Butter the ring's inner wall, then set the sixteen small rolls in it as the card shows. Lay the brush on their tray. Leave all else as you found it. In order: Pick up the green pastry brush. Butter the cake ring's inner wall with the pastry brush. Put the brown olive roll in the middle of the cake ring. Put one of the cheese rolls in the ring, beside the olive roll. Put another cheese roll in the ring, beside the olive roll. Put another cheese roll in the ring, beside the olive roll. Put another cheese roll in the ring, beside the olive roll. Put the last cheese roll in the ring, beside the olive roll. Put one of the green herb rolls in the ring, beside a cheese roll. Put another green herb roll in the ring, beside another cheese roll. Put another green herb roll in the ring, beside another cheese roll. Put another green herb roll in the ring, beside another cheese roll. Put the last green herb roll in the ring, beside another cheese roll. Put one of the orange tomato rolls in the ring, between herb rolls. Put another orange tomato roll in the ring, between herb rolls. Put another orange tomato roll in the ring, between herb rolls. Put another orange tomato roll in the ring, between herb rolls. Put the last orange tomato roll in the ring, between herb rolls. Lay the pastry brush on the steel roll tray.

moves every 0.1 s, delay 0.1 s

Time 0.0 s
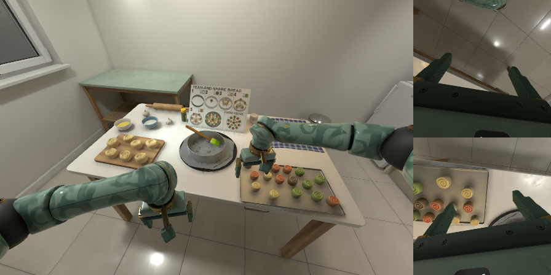C540 R544626344501600500401501487110e599550302 L470625298500600499401500487110e400577280 E492540

hold
E490507
E469523
E447540
E439545
E453535
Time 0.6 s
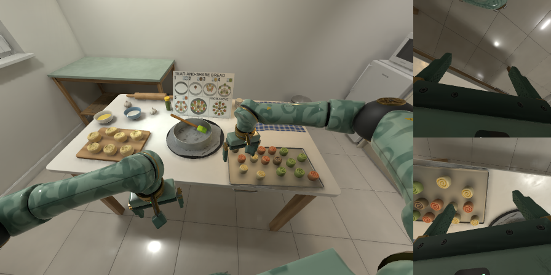C547 R523624352501600500405501470110e584548321 L458623294500600499405500470110e392574264 E482547

hold
hold
hold
hold
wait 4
B502501499
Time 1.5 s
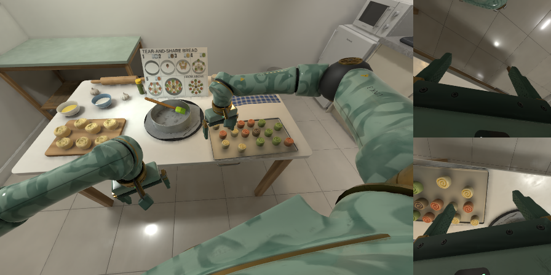C551 R512623355501600500408501461110e576547329 L453622291501600499408500462110e390573255 E477551

B505503497
B507504496
R499500500 L499500500 B509504495
B511505493
B512506492
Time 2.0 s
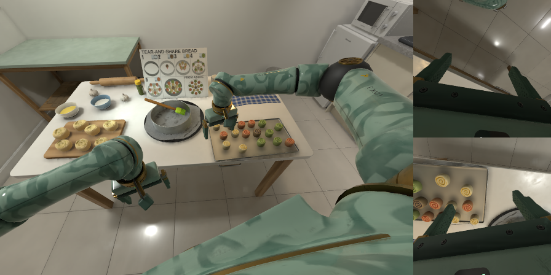C551 R512622355501600500408501461110e575547330 L453622291501600499408500462110e389573256 E477551

B514507492
B516508491
B518509489
B519510488
B521511487
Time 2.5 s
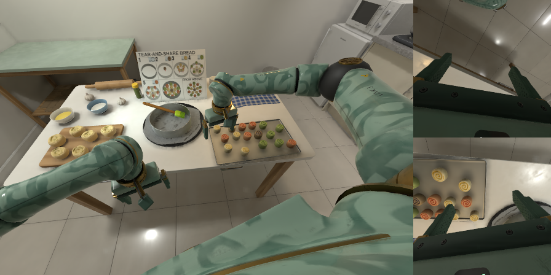C551 R512623355501600500408501461110e575547330 L452622291501600499408500462110e389573257 E477551

B523511487
B524512486
B525512485
B526513484
B526513484
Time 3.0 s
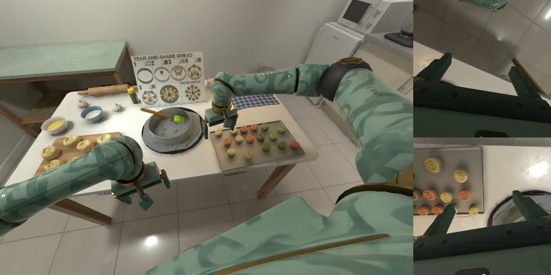C551 R512623355501600500408501461110e575547330 L453622291501600499408500462110e389573257 E477551

B527514484
B528514483
B529514483
B529514483
B529514482
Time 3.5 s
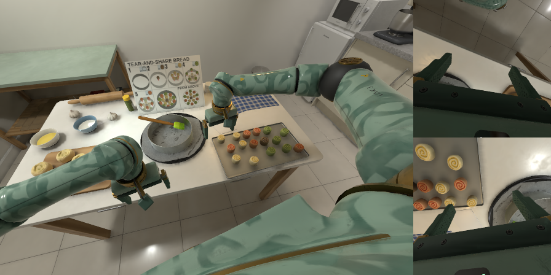C551 R512623355501600500408501461110e575547330 L452622291501600499408500462110e389573257 E477551

B530515482
B530515483
B529514483
B528514483
B528514483
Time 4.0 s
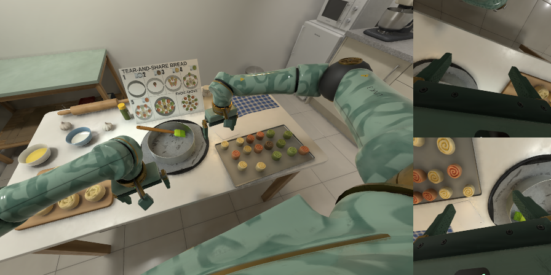C551 R512623355501600500408501461110e575547330 L453622291501600499408500462110e389573257 E477551

B527514484
B526513484
B526512485
B525512486
B523512486
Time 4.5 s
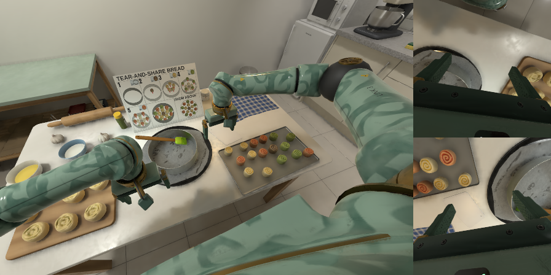C551 R512623355501600500408501461110e575547330 L452622291501600499408500462110e389573257 E477551

B522511487
B520510488
B518509488
B517509489
B516508491
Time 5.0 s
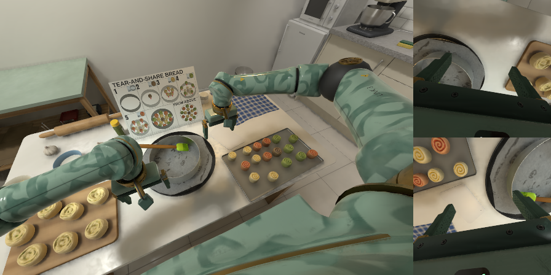C551 R512623355501600500408501461110e575547330 L452622291501600499408500462110e389573256 E477551

B514507492
B512506493
B510505494
B508504495
B506503497
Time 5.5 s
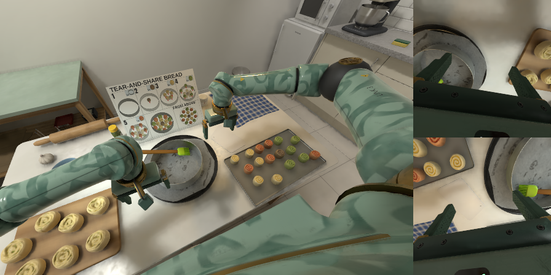C551 R512623355501600500408501461110e575547329 L453622291501600499408500462110e390573256 E477551

B504502498
hold
hold
hold
hold
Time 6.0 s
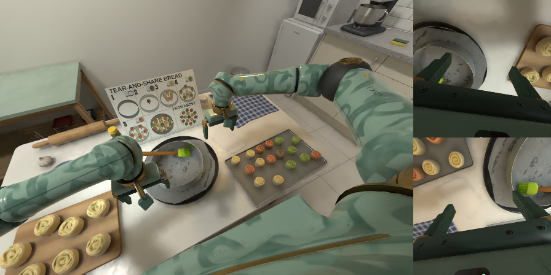C551 R512623355501600500408501461110e575547329 L452622291501600499408500462110e390573255 E477551

R500499500 L500499500
Re502503501 Le498501504
Re503505502 Le497503506
R500499499e503506502 L500499500e496504507
Re503507503 L500498500e496503509
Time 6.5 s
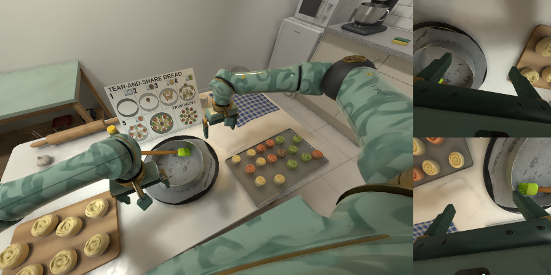C551 R512619354501600500408500461110e577545329 L453618290501600499408500462110e389570256 E477551

Re504509503 Le495504510
R501499500e504510503 Le495504511
Re504510504 Le495503512
Re503511504 Le495504512
Re503511504 Le496504512
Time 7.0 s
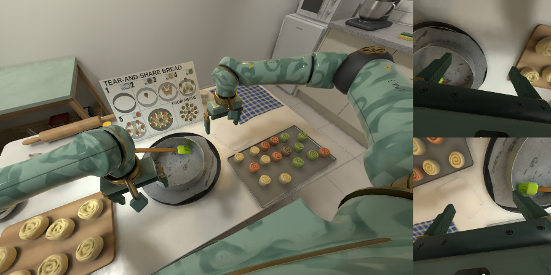C551 R514608350500600500408500462110e580540327 L454607287500600499408500462110e388562259 E477551

Re503511504 L501499499e496503512
Re502511504 Le496502511
Re502510504 Le497502510
R500500499e501509503 L500500500e497503509
Re501507503 Le498502507
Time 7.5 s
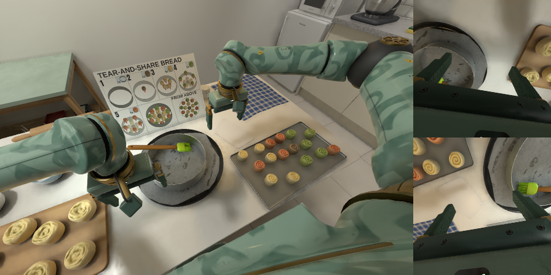C551 R515598347500600500408500461110e584535325 L456597283500600499408500462110e388553261 E477551

Re501506502 L501500500e498501505
R501501500 Le499501504
R500501500
hold
hold
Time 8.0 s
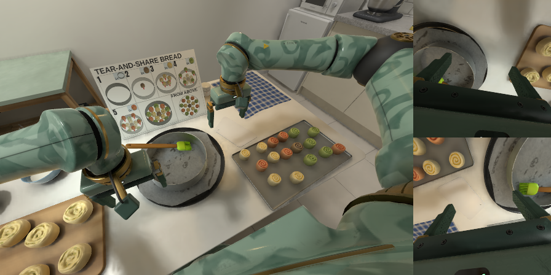C551 R516595346500600500408500462110e584534325 L457594282500600499408500462110e388550261 E477551

hold
R500500499500509500500 L497501505501505498497
R500499498500519501500 L494502510502510496493
R499498497500528501500 L493502513502513495500
R499498497499533501500 L492501516503515494496
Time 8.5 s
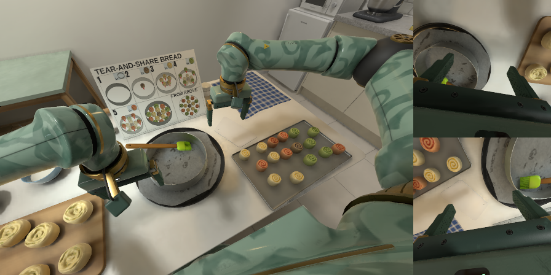C551 R516594345500600500401500486110e585535325 L455594286506600501404506474103e386555258 E477551

R498497497499536501500 L491501517504516494500
R498497497499538501500 L491502517504517494496e499523488
R498497496499539502500 L491502517504517494500e502523490
R499497496498539502500 L492502517505516494496
R499498497498538501500 L492502517506516495500
